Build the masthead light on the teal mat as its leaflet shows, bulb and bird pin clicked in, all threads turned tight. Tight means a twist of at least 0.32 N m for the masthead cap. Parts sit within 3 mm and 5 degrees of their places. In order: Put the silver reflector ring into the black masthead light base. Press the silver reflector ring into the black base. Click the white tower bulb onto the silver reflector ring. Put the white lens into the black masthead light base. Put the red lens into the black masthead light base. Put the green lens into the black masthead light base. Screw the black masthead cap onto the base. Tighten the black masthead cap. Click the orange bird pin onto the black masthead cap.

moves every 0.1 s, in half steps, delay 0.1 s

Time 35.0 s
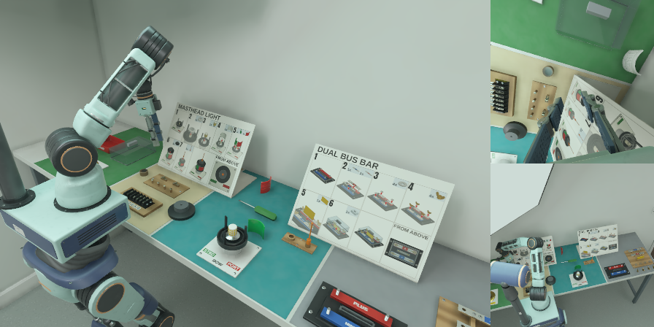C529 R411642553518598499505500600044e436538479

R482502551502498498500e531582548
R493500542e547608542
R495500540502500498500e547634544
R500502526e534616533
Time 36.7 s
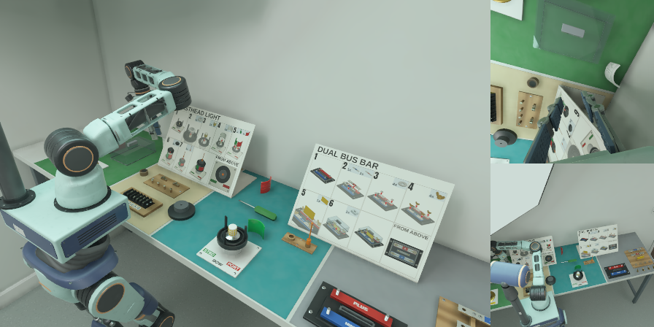C529 R407641566519598499505500600044e446575497

R500472498e493466491
R500500500
R498528500
R498536500
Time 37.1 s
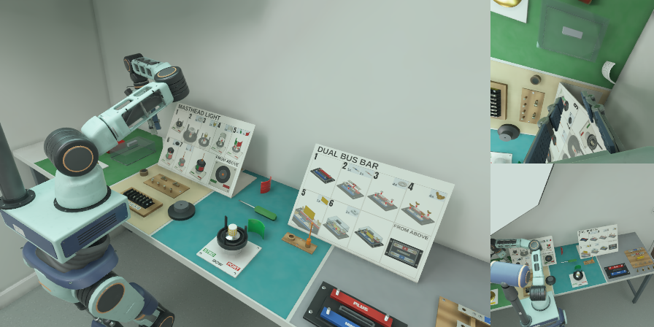C529 R407636566519598500506499600044e445568495

R498526500e506522504
R500514500e504514502
R500508500e502506500
hold
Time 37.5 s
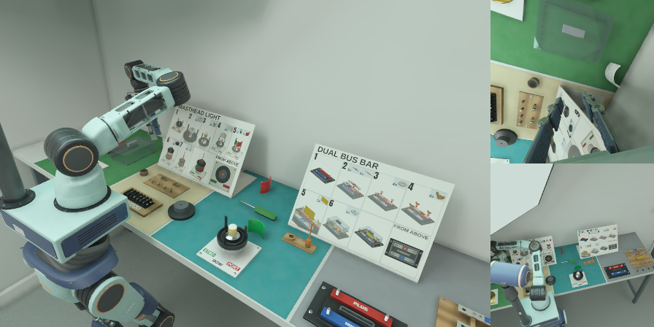C529 R407642566519598499505500600044e445572496

hold
hold
R502484500
R502468500
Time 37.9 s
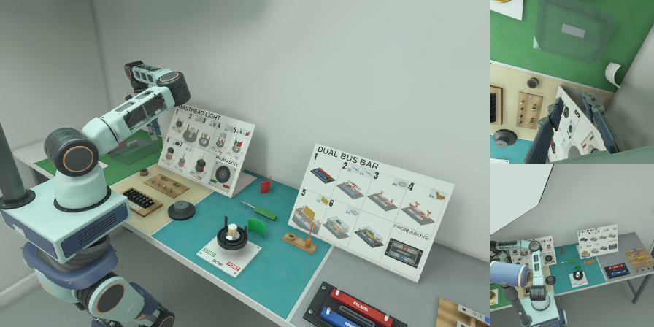C529 R407642566519598499505500600044e445572496

R500464500
R500472500
R498500500
R498528500500498500500
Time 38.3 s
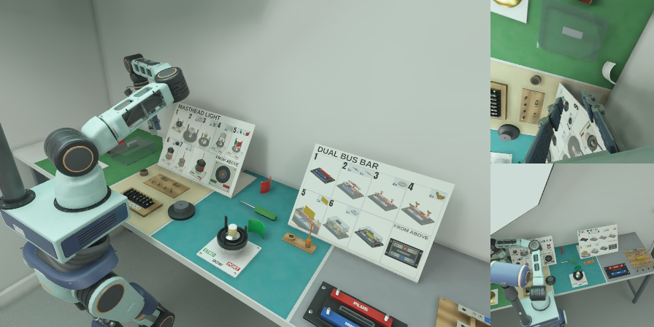C529 R407635566519598500505499600044e445569495

R498536500
R500526500e506522504
R500514500
R500508500
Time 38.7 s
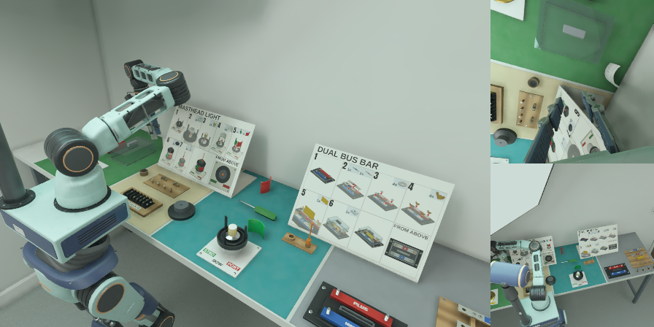C529 R406642566519598500505499600044e445572496

hold
hold
hold
R500486500
R500470500
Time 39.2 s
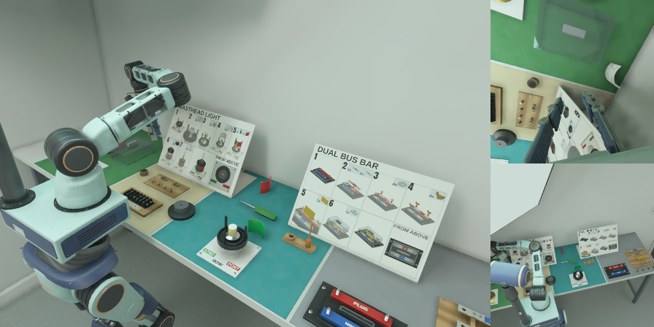C529 R406642566519598500505499600044e446573496

R502464500
R502474500
R500500500
R498526500
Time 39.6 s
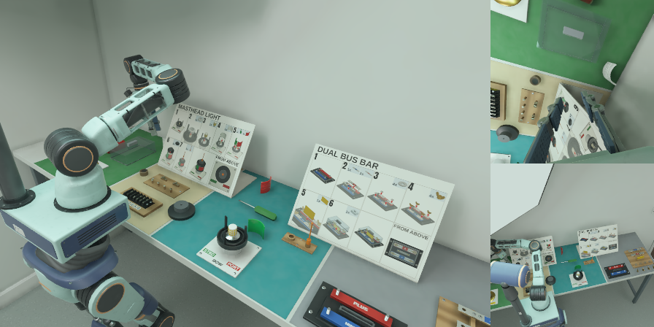C529 R407636566519598500505499600044e445570495

R498534500
R500526500
R500514500
Re502512504
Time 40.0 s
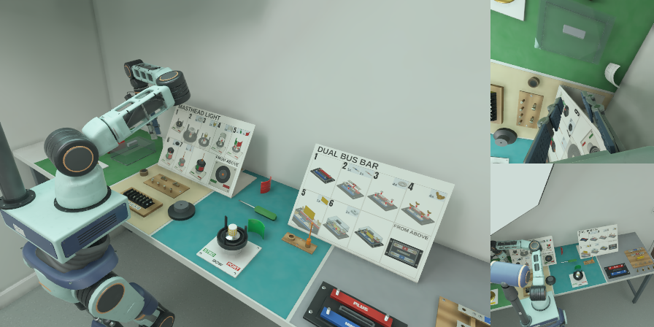C529 R406642566519598500505499600044e445572496

R500502500
hold
hold
hold
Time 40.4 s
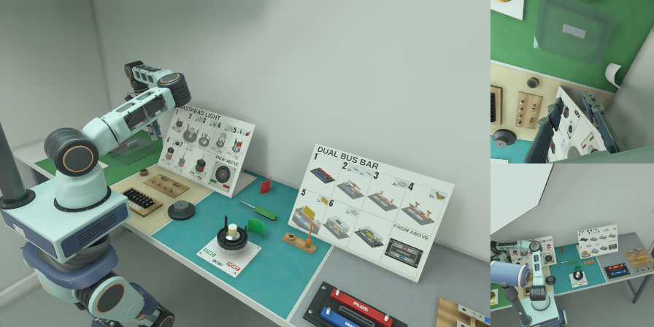C529 R406642566519598500505499600044e446573496

R500484500e494484500
R502468500e492472495
R502462500500502500500e492474495
R504470500e496488498
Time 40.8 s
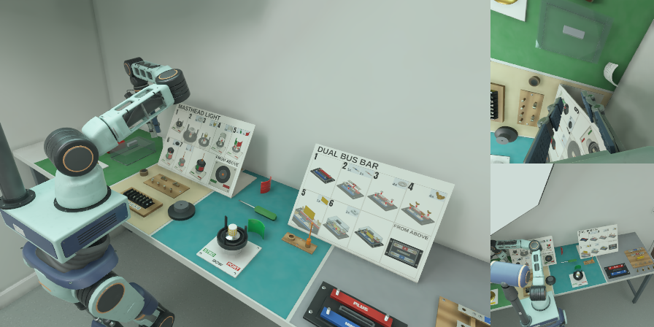C529 R407638566519598500505499600044e445570496

R502498502e500504502
R500528500e504516504
R498538500e504520506
R498528500e504516504
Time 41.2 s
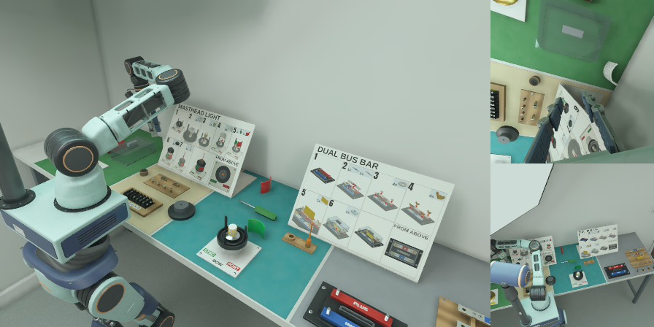C529 R407639566519598499505500600044e445570496

R498514500e502510502
R500506500e502506500
hold
hold
